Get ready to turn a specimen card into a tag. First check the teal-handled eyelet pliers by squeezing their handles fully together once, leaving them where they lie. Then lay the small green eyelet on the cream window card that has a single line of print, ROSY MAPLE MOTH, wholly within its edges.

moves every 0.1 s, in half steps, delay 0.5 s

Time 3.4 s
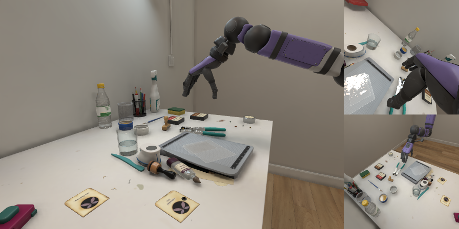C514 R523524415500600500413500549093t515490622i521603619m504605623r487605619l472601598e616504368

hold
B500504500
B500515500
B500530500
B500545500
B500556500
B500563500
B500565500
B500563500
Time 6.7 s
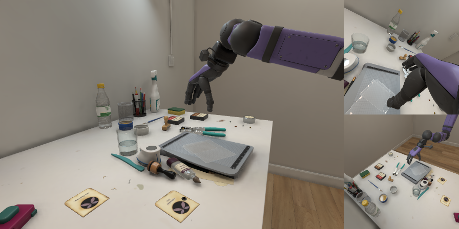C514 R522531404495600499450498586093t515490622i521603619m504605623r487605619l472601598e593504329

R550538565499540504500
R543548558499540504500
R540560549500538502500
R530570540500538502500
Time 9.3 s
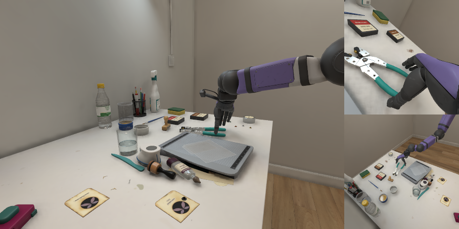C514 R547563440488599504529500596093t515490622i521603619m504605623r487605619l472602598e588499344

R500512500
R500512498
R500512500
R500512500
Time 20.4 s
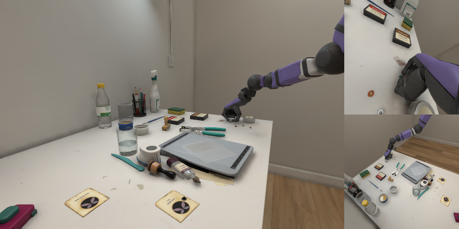C514 R575572482497599489440507580000t517534604i519562604m506537587r491531578l481532570e622496394

hold
hold
hold
R500506500
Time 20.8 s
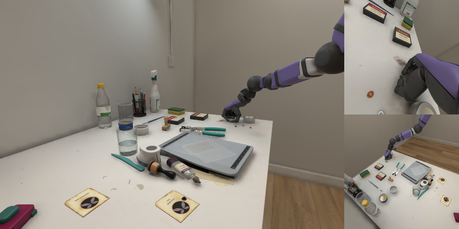C514 R575572482497599489440507580000t517534604i519561603m506537587r491531578l481532570e622495394

R500508500
R500508500
hold
Ri499503502
Ri499504502
hold
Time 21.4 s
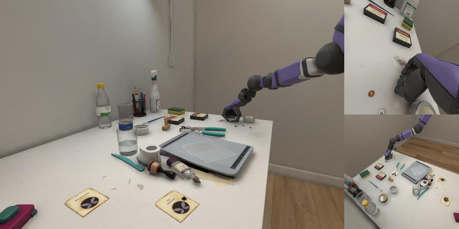C514 R575572482497599489440507580000t517534604i518561604m506537587r491531578l481532570e622495394

Rt500505500i500497501
R502504498
hold
Rt500503500i500496500
R501502496t500499500i500499500r500500499
Rt501501498i501497498m500498497r500499497l501500498
R501504496t501502498m500498496r500499496l502499496
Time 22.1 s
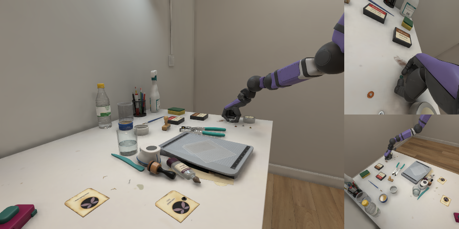C514 R575573483497599489440507580000t517534604i519560603m506537587r491531578l481532570e622495394

Rt501504498i501496498m500498496r500499496
Rt500504498m500498496r500499496l502500496
Rm500498496r500499496l501499496
Rm500499496r500499496
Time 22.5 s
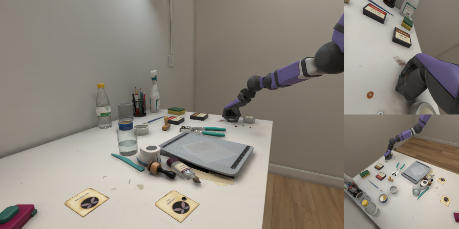C514 R575572483497599489440507580000t517538604i519557604m506537587r491531578l481532570e622495394

R500498500m500499496r500499496l501499496
R500492500m500499496r500499496l501500497
R500484500t499503498m500499496r500499496
R500472500t499502499i500498499m500500497r500500497l500501500
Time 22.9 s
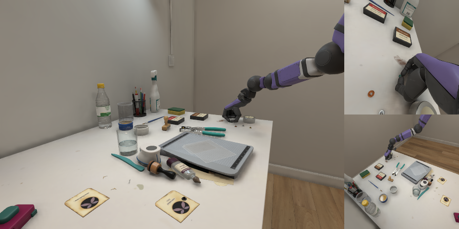C514 R575573482497599489440507580000t518538604i520556603m507534582r492530575l483531566e622495394

R498458498m500501500r500501498l500501502
R491432495t500502499m500501502r500501499
R482412489r500501500l500500503
R472402478
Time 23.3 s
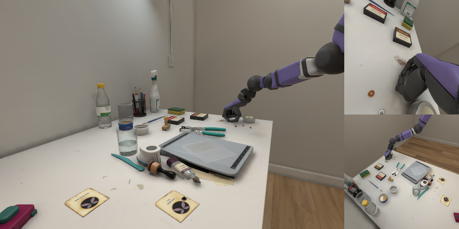C514 R575572482497599489440507580000t518538604i520556603m507533578r492529570l483530561e622495394

R464408473
R468428476t501503499i501497498
R475452483i501496498
R489476492t501504498m500500499r500500498l501501499
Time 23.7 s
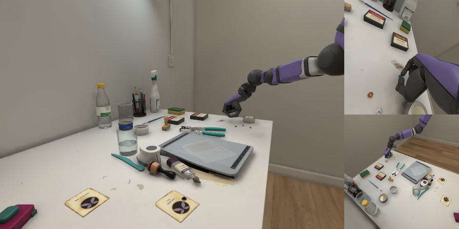C514 R575564482497599489440507580000t517538604i519556603m507533576r492529569l483531561e623497392

Rm500500498r500500497
R500500500500500500500t500503498i500498499m500500499r500500498l501500500
Rm500500501
Rr499500500l501500502
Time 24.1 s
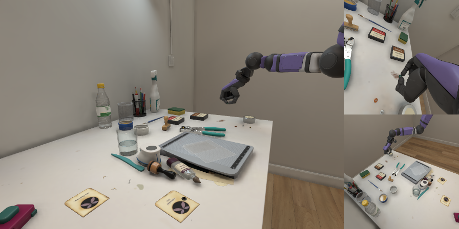C514 R569546477497599490440507580000t517538604i519556603m507533577r492530570l483531562e622498390

Rm500500502r499500501
B500502500
B500510500
B500521500
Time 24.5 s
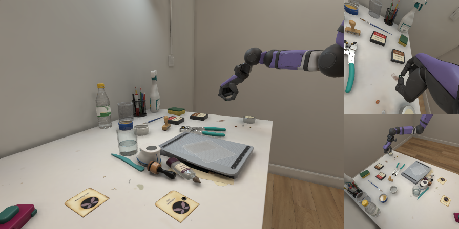C514 R567543476497599489441507580000t518537604i520556603m507533576r492530568l483531561e622497390

B500533500
B500543500
B500552500
B500560500
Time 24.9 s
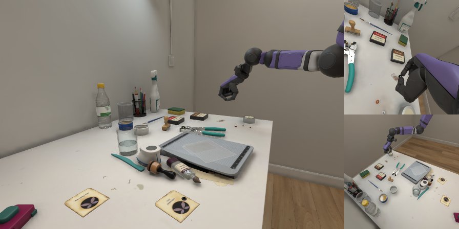C514 R567543476497599489441507580000t518537604i519556603m507533578r492530570l483531562e621497390

B500566500
B500570500
B500572500
B500573500
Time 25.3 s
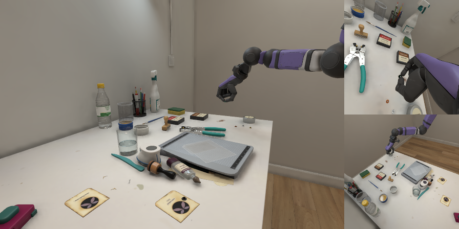C514 R562543466497599489440507580000t518537604i519556603m507533578r492530570l483531562e616497380

B500572500
B499569500
B499564500
B500557500
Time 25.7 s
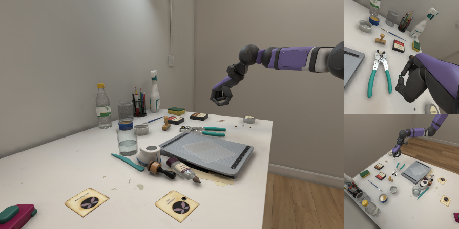C514 R549543444497599489440507580000t518537604i519556603m507533578r492530570l483531562e603497358

B501549500
B500539500
B500529500
B500517500
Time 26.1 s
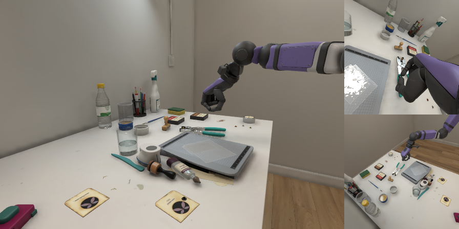C514 R535543419497599489440507580000t518537604i519556603m507533578r492530570l483531562e589497332

hold
hold
hold
hold
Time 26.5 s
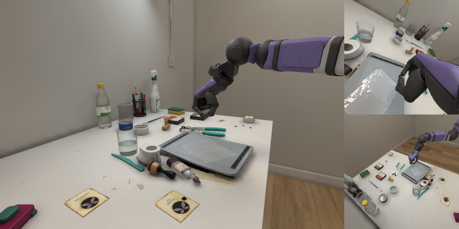C514 R525543401497599489440507580000t518537604i519556603m507533578r492530570l483531562e579498314

hold
R482500487
R461500471500498500500
R436500453
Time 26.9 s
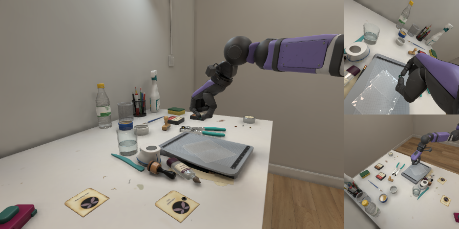C514 R523543397497599490441507580000t518537604i519556603m507533578r492530570l483531562e577498311

R423498443500498500500
R409500433500498500500
R405500429500496500500
R405500431
